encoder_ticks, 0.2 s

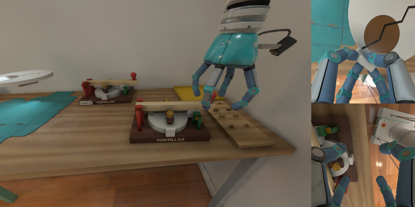R joints 82 33 -72 102 -94 90 117, 404 -59 214, 0 0 -100, -84 54 0, 71, tips 0 -42 123, 41 0 123, 0 42 123, -42 0 123. L joints 68 122 -96 103 -57 47 -36, 315 623 236, 34 -11 -93, 89 -28 35, 7, tips 0 13 122, 18 0 121, 0 -7 122, -20 0 122. Torso joints 563. Base. Head 14 31. Camera 163 23 330, 83 21 -52, 25 -97 0
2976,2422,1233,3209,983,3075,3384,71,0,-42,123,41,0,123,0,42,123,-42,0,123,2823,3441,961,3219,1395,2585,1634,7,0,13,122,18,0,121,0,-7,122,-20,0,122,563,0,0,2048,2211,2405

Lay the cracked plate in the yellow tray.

2976,2423,1233,3210,982,3074,3384,71,0,-42,123,42,0,123,0,42,123,-42,0,123,2824,3443,961,3221,1397,2581,1634,0,0,-21,89,-26,0,75,0,34,69,25,0,75,563,-15,3,1998,2211,2405
